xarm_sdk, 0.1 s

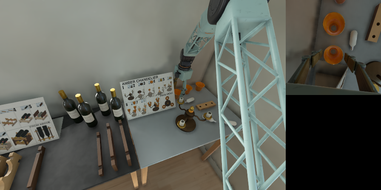R 897 157 75, 0 0 -100, -77 -64 1, 101. Base. Camera 59 233 780, 69 20 -69, 28 -96 0
arm.set_servo_cartesian([897.0, 157.3, 75.4, 179.7, 0.0, -50.5])
arm.set_gripper_position(489)
base.move(0.0, 0.0, 0.0)

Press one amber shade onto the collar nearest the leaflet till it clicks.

arm.set_servo_cartesian([897.0, 157.5, 75.8, 179.6, 0.0, -50.7])
arm.set_gripper_position(366)
base.move(0.0, 0.1, 0.0)
